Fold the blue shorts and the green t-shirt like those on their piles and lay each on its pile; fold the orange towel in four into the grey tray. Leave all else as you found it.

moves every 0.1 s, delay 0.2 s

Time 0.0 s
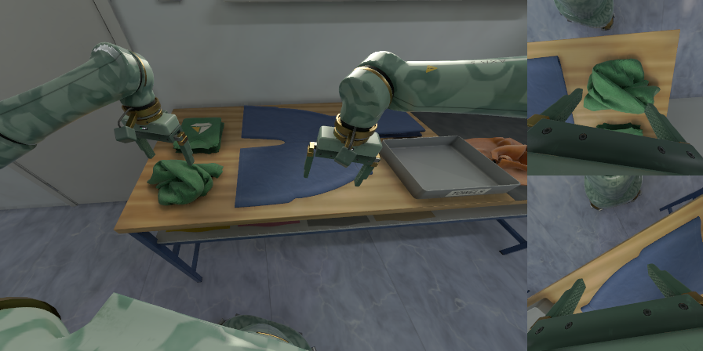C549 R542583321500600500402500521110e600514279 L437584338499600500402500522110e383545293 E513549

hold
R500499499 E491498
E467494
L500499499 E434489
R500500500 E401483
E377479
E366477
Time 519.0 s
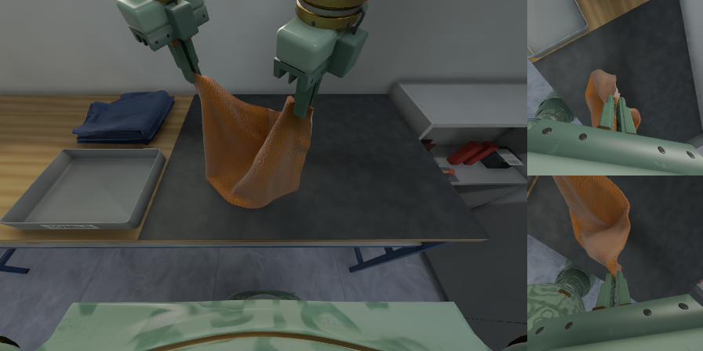C555 R518543317500598517561486578004e589495293 L464543343500598518561486578006e405508295 E500555

R523486512505483495500 L495485488504483496500
R523488513505483495500 L496488489504483496500
R523487513505483495500 L496488488504483495500
R523488513505483495500 L495488487504484495500
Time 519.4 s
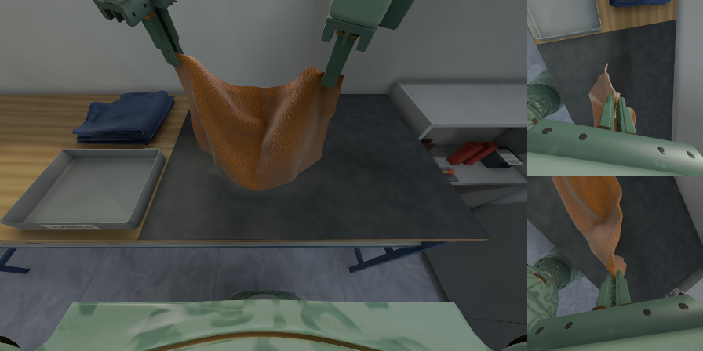C555 R528534323500597524538478590004e596491286 L461534338500597524538477590006e401501289 E500555

R523488512505483495500 L495488487504484495500
R523488512505483495500 L496488488504483495500
R519490511504486495500 L497490490504485496500
R510494506502492497500 L498494494
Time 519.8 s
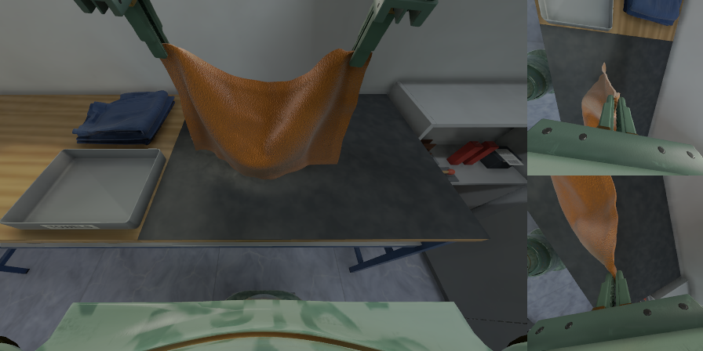C555 R538529329500595531513469594004e602490281 L459529333500595531513469594006e397496283 E500555

hold
hold
hold
hold
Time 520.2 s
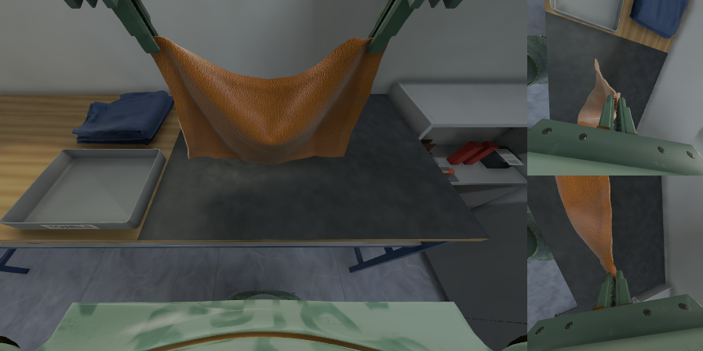C555 R543526332500594534499466594004e605490279 L458526331500594534499466594006e396494279 E500555

hold
hold
hold
hold
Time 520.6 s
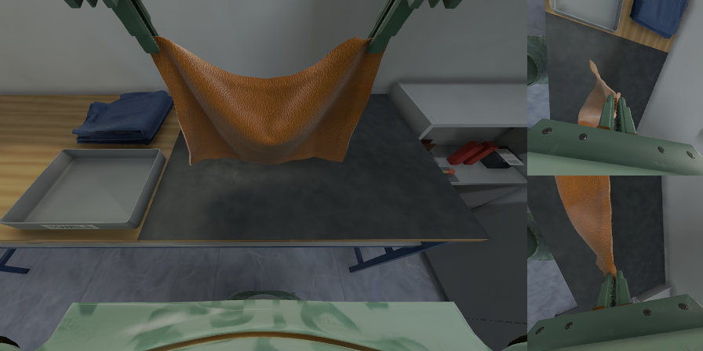C555 R543526332500594534499466594004e605490279 L458526331499594534499466594006e396494279 E500555

hold
hold
hold
hold
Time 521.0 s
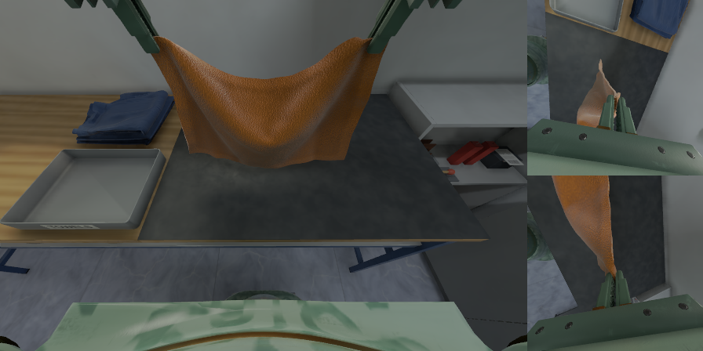C555 R543526332500594534499466594004e605490279 L458526331499594534499466594006e396494279 E500555

hold
hold
hold
hold
